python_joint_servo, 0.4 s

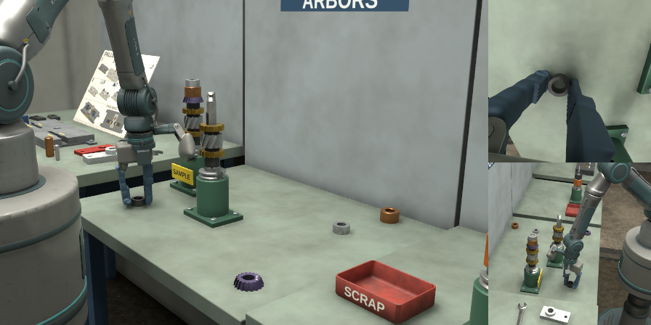R joints -40 46 118 -5 15 145, 393 298 17, 3 -1 -100, 99 -17 3, 34. Torso joints 193. Base. Camera -21 -1020 473, 45 85 -26, 88 -47 0
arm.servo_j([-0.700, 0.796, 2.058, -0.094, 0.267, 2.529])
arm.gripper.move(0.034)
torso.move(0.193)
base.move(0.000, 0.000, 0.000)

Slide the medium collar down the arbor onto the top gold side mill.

arm.servo_j([-0.667, 0.626, 2.124, -0.029, 0.360, 2.181])
arm.gripper.move(0.000)
